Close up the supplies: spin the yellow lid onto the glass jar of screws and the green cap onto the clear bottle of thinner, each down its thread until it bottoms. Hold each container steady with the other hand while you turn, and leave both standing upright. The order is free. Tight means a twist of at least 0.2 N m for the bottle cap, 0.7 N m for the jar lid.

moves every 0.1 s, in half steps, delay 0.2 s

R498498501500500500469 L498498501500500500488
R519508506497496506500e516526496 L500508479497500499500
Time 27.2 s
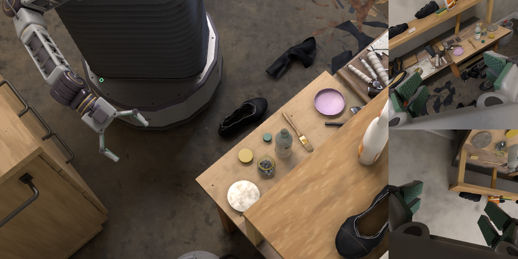C565 R417822386571543445566486574112e326811504 L528820560532554422407502464112e445816677

R551524513493492517500e546566488 L503522451495500498500
R576538518489488526500e553572476 L504536425492500498500
R584542520489486529500e535550460 L505542417491500496500
R587542521490484531500e523536446 L502544412488500495500
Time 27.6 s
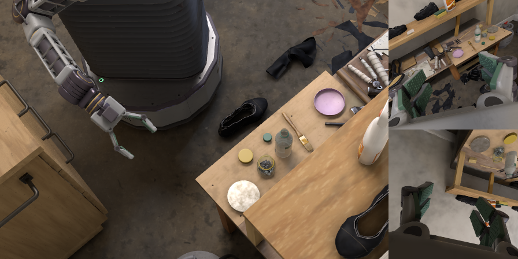C565 R426827389569549446562497578081e333821502 L529825550532551420407502464100e447821670

R589542524490484531500e524532436 L503544409488500495500
R590542523490482531500e529532427 L505544409489500497500
R592544522489478534500e534530413 L504546411489500497500
R590538519492476536500 L503544414489500497500
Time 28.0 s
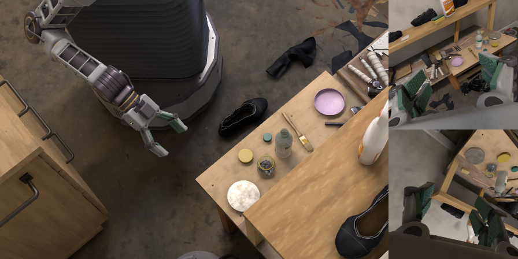C565 R446837394563559450551518584081e339829489 L531835530533543416407501464100e449831655

R587534516495476537500 L503542418491500496500
R583530514495474537500e558516389 L505540422491500496500
R576526511497472536500e568512392 L504538425491500496500
R571520509499472535500e569500389 L503536427489500497500
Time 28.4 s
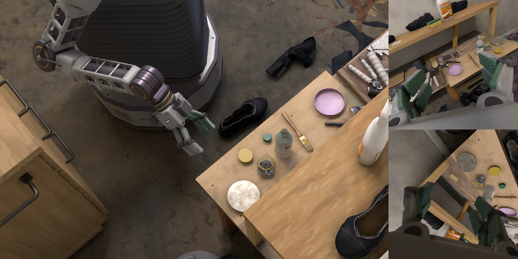C565 R466846397553573457527534590081e349834466 L532845512533536413406501465100e451837641

R567516506503470535500e572488385 L503540426489500497500
R565512503503468535500e578478389 L505540422489500497500
R562508500506466536500 L506540419491500496500
R562506500509466536500 L504542420491500496500
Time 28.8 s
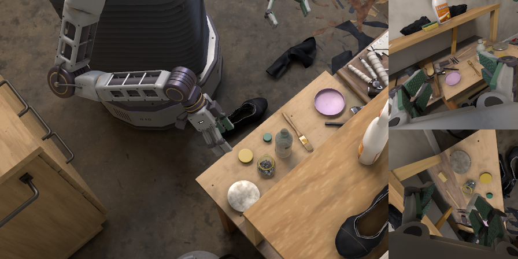C565 R481851398540585467497537593081e365832442 L533854495533528410406500466100e453839627

R558504498509464534500 L504538425489500497500
R557502496511462533500 L503534435492500498500
R553500496514464529500 L503520460495498498500
R549498498513468525500e583448448
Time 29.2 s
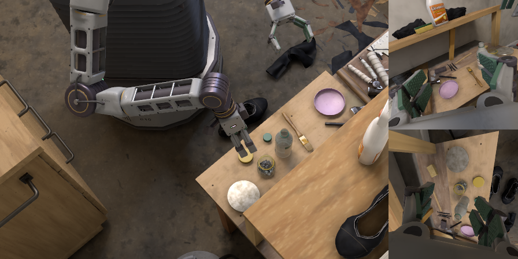C565 R492853397525595479467528590081e379825427 L534862480533522408406500466100e456839616

R544500501514470522500e573442453
R536498499512474518500e564446463 L499496503
R531498499512476514500e557458475
R531500499511478512500e558476489
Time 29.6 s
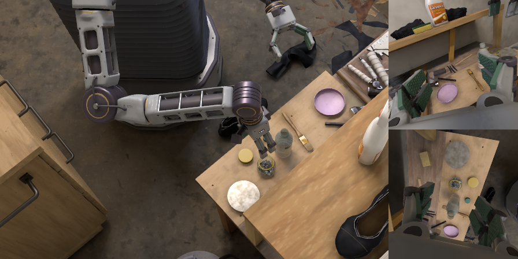C565 R502854396508599493443511582081e397813414 L534864476534520408406500466100e455838610

R522498499507484508500
hold
R500496504
hold
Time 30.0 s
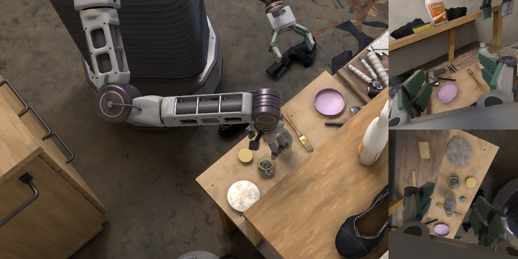C565 R508854395500600500432500573081e408806411 L535864476534521408406500466100e456839610

hold
hold
hold
R499492503 L496494502
L496492502
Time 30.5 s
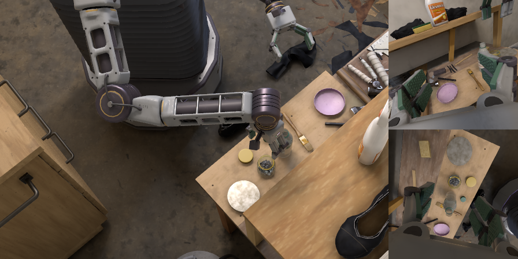C565 R508854395500600500432501573081e408807411 L535864476534521408406500466100e456839610

hold
hold
hold
R498500501 L498500501
R496512502e506516503 L498512501e502512495
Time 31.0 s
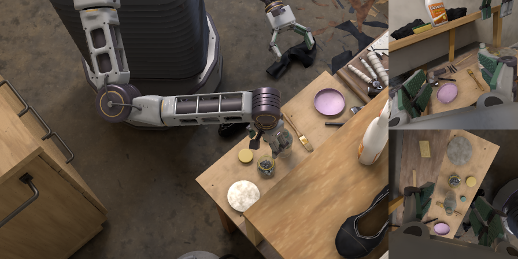C565 R508854396500600500432501574081e408806411 L534864476534521408406500466100e456839610

R497526504e505532502 L498526501e503530496
R499540503e505546502 L499542503e500544496
R500548500500500500500e506548503 L499548503e498546492
R498546501e505546502 L498546501e498542492
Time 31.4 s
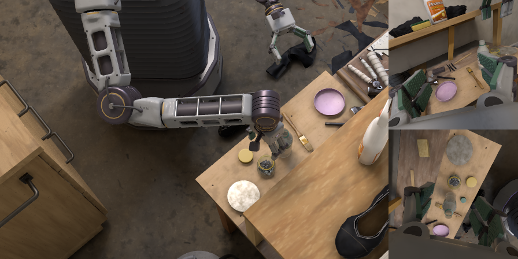C565 R508859396500600500432501574081e408810411 L534868476534521408406500466100e456841610

R498542501e504544503 L498542501e499542494
R498538501e505542502 L499538503e500540496
R496534502e505542502 L499534503e503538496
R498530501e504540500 L498530501e504538498
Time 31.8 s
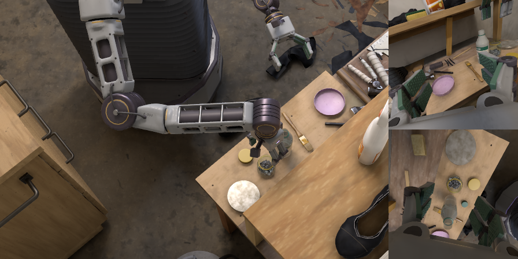C565 R508870395500600500432500574081e409819411 L534879476534521408406500466100e455851609

R499534503e504540500 L498534501e503540496
R499538503e505542502 L498538501e502540495
R498536501e505542502 L498536501e502538495
R498532501e505540502 L498532501e503538496
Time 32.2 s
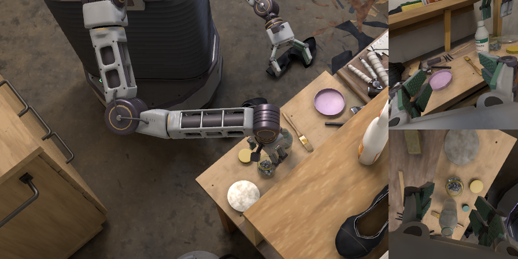C565 R508878396500600500432500574081e409828411 L534888476534521408406500466100e455860609

R498524501e504538500 L499524503e505536502
R498512501e504526500 L499512503e505526502
hold
R498494501
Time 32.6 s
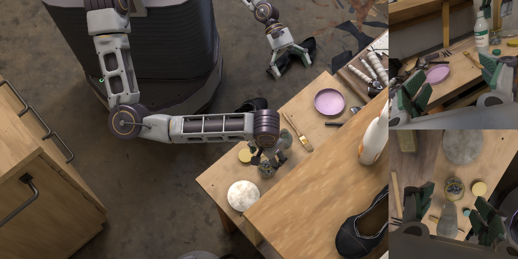C565 R508885396500600500432500574081e409837411 L534895476534521408406500466100e455868610

hold
hold
R499502503500500500492
R495524503
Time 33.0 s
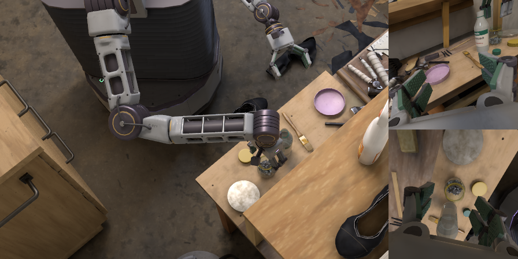C565 R508885396500600500432500574081e409838411 L534895476534521408406500466100e456870610

R493544504
R493544504
R496528502
R498510501
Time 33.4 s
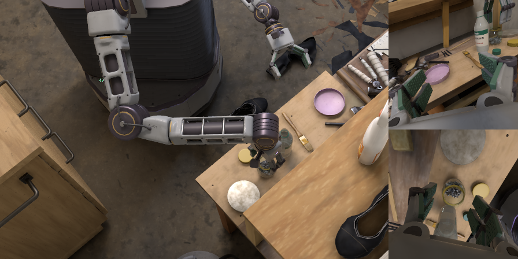C565 R507892396500600500432500573073e408839412 L534895476534521408406500466100e456870610

R498500501
hold
R498496501500500500460
R498496501500500500460
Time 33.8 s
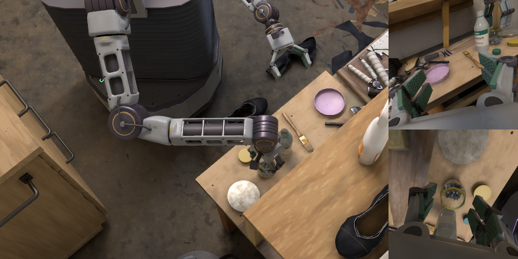C565 R507895396500600500432500573073e407840412 L534895476534521408406500466100e456870610

R498496501500500500460
R498496501500500500470
hold
hold
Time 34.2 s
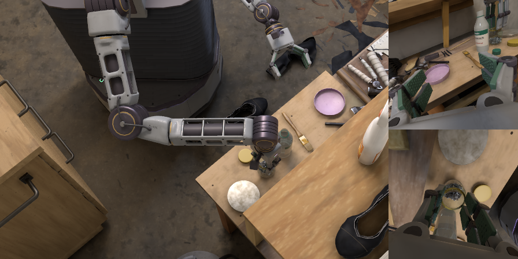C565 R507895396500600500432500573042e407840412 L534895476534521408406500466100e456870610

hold
hold
hold
R500478500500498500500
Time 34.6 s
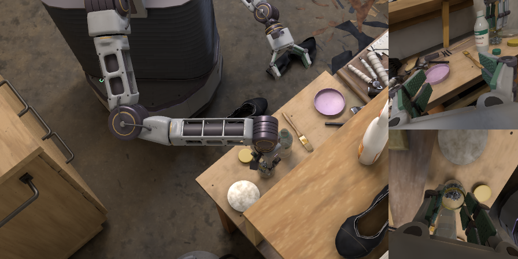C565 R507895396500600500432500574042e407840412 L534895476534521408406500466100e456870610

R499458503500494500500
R499436503499486498500e502486492
R495426512499478498500e501484490
R489438538500472500500
R483456564500468500500
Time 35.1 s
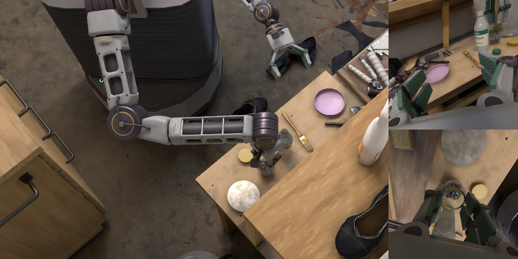C565 R507886396501600500427500568042e407837410 L534895476534521408406500466100e456870610

R478478581500470500500
R476488586500472500500e485504501
R476496589501472502500e489510506
R477498588501472502500e492504502
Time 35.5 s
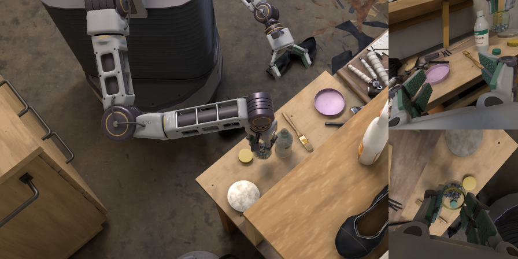C565 R504878408501600500415501552042e404834409 L534895476534521408406500466100e456870610

R477496588500472500500e494480489
R480496588500472500500e499480489
R494496588502470499500e518504504
R511498583502468499500e536526517
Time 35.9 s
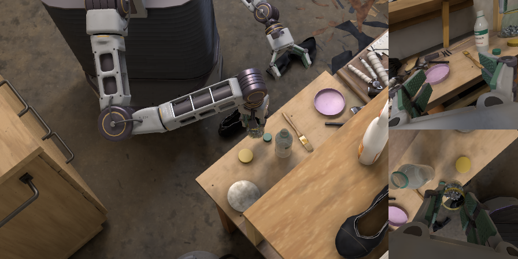C565 R499878427500600499406500533042e401833408 L534895476534521408406500466100e456870610

R536500565502470499500e556536524
R554502544502474499500e566536530
R567502531500474500500e573534533
R576504531499474498500e580530538
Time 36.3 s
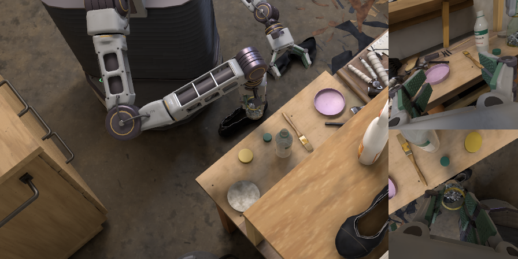C565 R501879443500600500401500511042e408837410 L534895476534520408406500466100e456870610

R581504531501474497500e581524540 L498496501
R583504530501472497500e579514541
R582502528499472498500e579508544
R580502529499474498500
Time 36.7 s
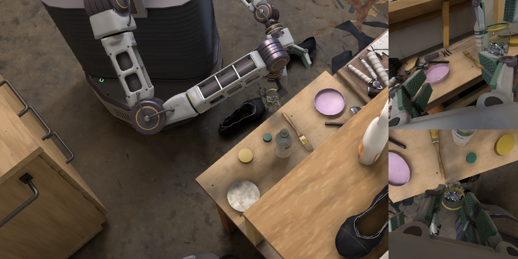C565 R520881451499600500401499489042e429844421 L534895476534521408406500466100e456870610

R572502527501476497500
R562502521501480497500
R540500515499486498500
R518498508
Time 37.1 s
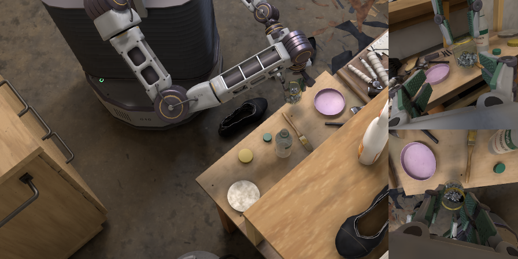C565 R536883456499600500405499470042e443843429 L534895476534521408406500466100e456870610

R503496501
hold
hold
hold
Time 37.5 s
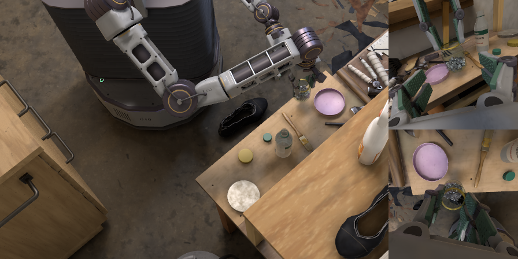C565 R540883458500600499406500466042e445843430 L534895476534521408406500466100e456870610

hold
Le516490505
Le530482513
Le535478515
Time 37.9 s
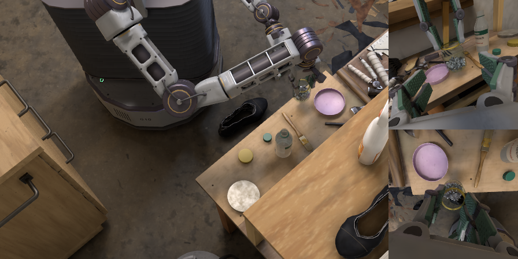C565 R540883458500600500406500466042e445843430 L534895476534521408406500466100e456870610

L499494503e533476514
Le531476510
L499494503e527478508
Le523482505
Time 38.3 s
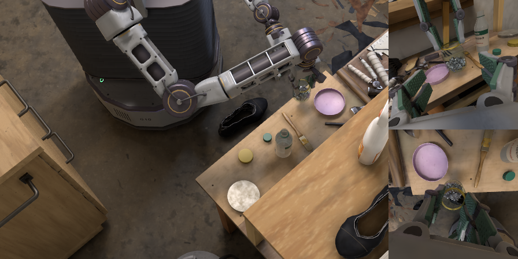C565 R540883458500600500406500466042e445843430 L534895476534521408406500466100e462865614

Le520484503
Le517486502
L499494498500502500482
L506500469e498502458
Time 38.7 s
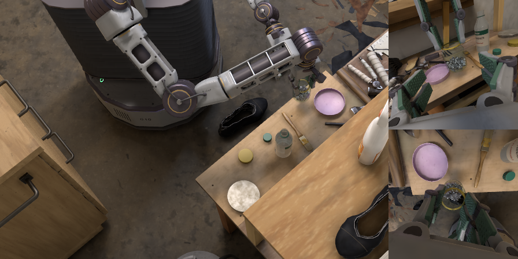C565 R540883458500600500406500466042e445843430 L534895476534521408406500466100e469860616

L514504433500500500500e486506412
L515504423e477506396
L514508438e476500406
L514506458
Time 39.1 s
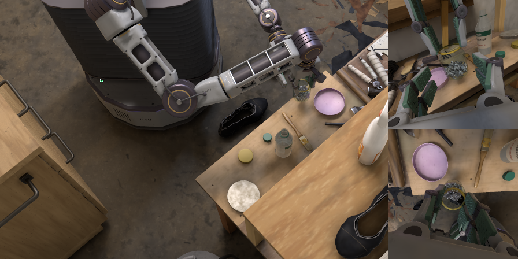C565 R540883458500600499406500466042e445843430 L537896467533520408406500467082e468860607

L509504470
L503502485
hold
hold
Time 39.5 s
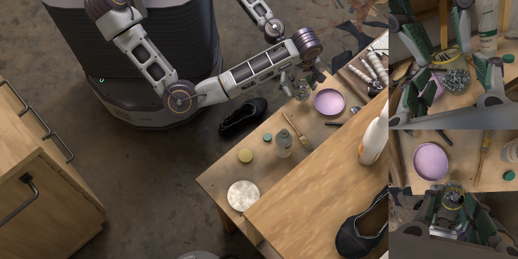C565 R540883458500600500406500466042e445843430 L539898458533520408406500466082e464860591

L498494501500500500465
hold
hold
hold
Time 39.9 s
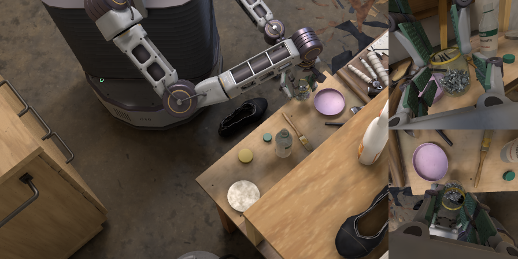C565 R540883458500600500406500466042e445843430 L539898458533521408406500466069e464860590

hold
hold
hold
hold
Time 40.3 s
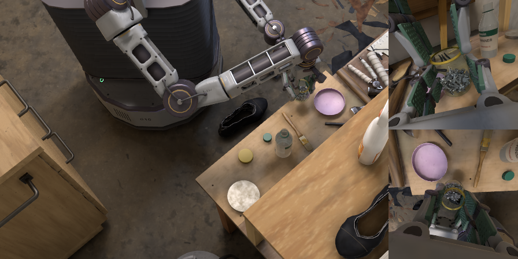C565 R540883458499600499406499466042e445843430 L540898458533521408406500466059e464860590

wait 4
R499496503501500497529
hold
hold
L498492501
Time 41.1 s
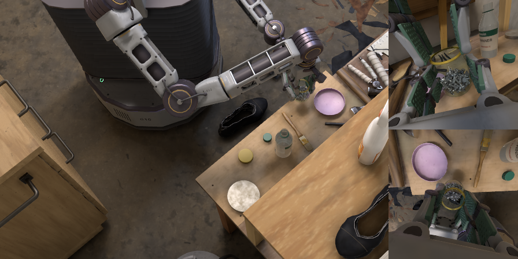C565 R540883458500600499406499466043e445843430 L540898458533521408406500466059e464860590

hold
hold
R497488499500496500500
R494466497500488500500
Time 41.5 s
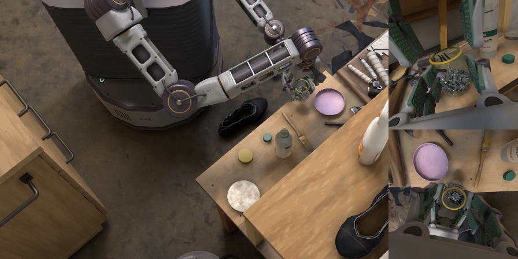C565 R540883458500600500406500466071e445843430 L539898457533521408406500466059e464860590

R483452486500482500500
R462460464500480500500e472488470
R442478445500480500513
R432492435500482500500
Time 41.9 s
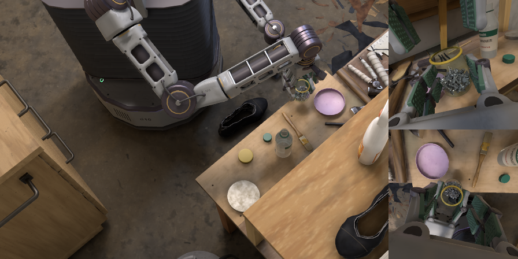C565 R539878456500600500409500459071e444840428 L539898458533521408406500466059e464860590

R428500432500484500500
R427508433501484502500
R429514434501484502500
R431520433501484502500e423464460
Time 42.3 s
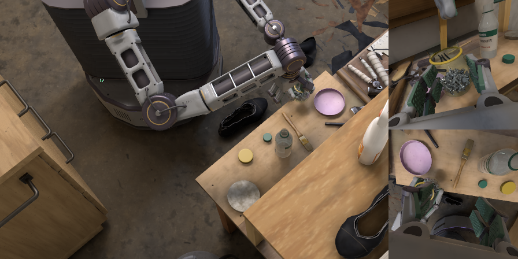C565 R525876443501600500416501446084e430837417 L539898457533521408406500466059e464860590

R429524434498484501500e423460464
R430530436498484501500
R434534438500484500500
R437538439500484500500
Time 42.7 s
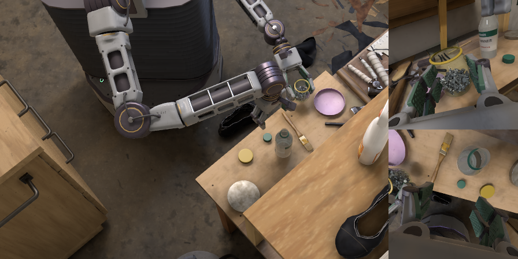C565 R510881428501600500423500436084e412828407 L539898457533521408406500466059e464860591

R439540442500486500500
R443546447501486502500
R453552455500484500500
R470558475500486500500
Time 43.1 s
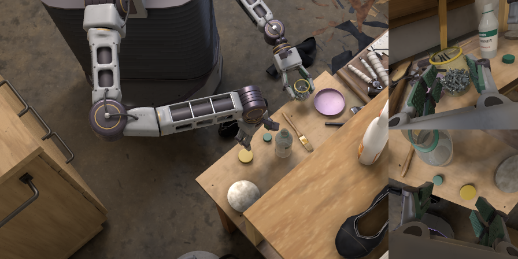C565 R497890415501600500431501428084e399811401 L539898457533521408406500466059e464860591

R486552492498490501500
R496530500
hold
hold
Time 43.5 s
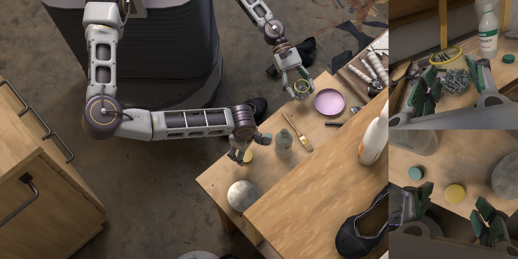C565 R490903408500600500439500421084e397808400 L539898458533521408406500466059e464860591

hold
hold
R499520498500500500492
R500542496
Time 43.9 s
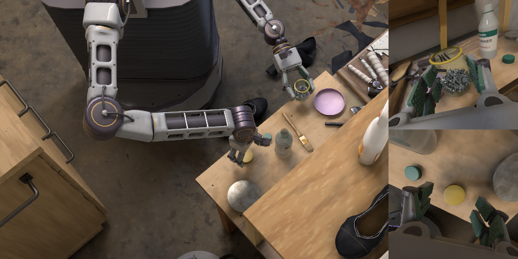C565 R490903408500600500439500421084e397808400 L539898457533521408406500466059e464860591

R499542498
R500524500
R498508501
R498500501
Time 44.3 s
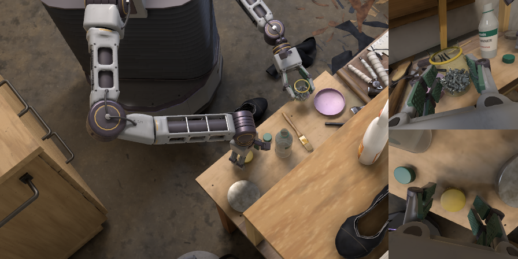C565 R491911408499600500439500421076e397815402 L539898457533521408406500466059e464860591

hold
R498496501500500500460
hold
hold
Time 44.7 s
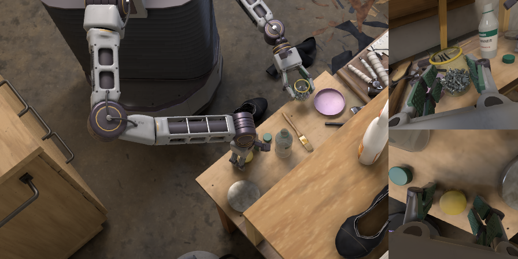C565 R491912408500600500439500421076e397817402 L539898458533521408406500466059e464860591

hold
hold
hold
hold
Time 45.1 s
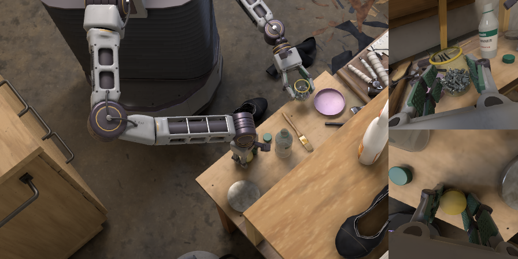C565 R490912408500600500439500421049e397817402 L539898458533521408406500466059e464860591

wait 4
R497496499
hold
hold
hold
R503470505499498498500
R510446510499496498500
R525436525500490500500
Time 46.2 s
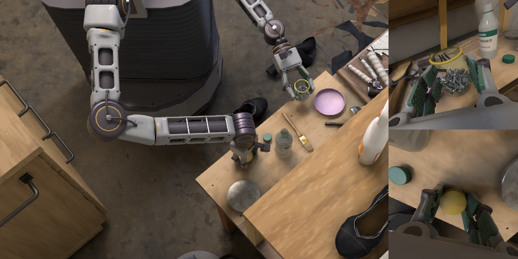C565 R490912407500600500439500421048e397816402 L539898458533521408406500466059e464860591

R539440542501486502500
R550442554500484500500
R557444558500482500500
R560446560500482500500
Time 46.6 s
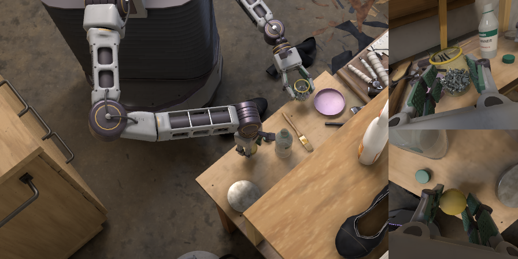C565 R497899414500600500446500416048e401819403 L539898458533521408406500466059e464860591

R561444562499482498500
R559444561499482498500
R559446561500482500500
R561448562500482500500
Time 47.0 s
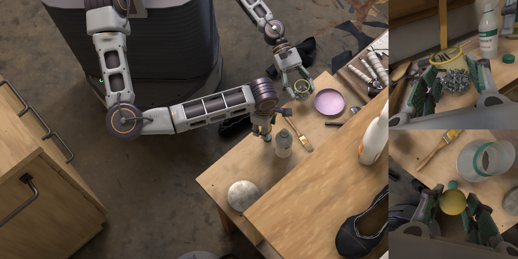C565 R509889425500600500456500410048e410828406 L539898457533521408406500466059e464860591

R562452564500482500500
R563462566499482498500e580526545
R564474567499482498500
R562486564499482498500e574500539
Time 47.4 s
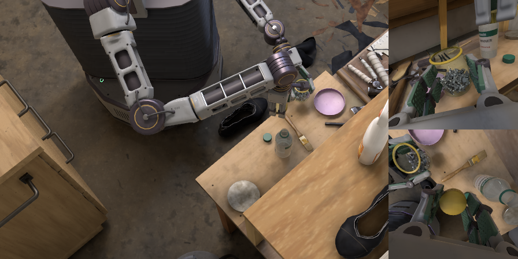C565 R522879439499600500469500405048e426834413 L539898458533521408406500466059e464860591

R557496558499484498500e564492533
R547500547501488497500e551496531
R536502540502490499500
R519498522
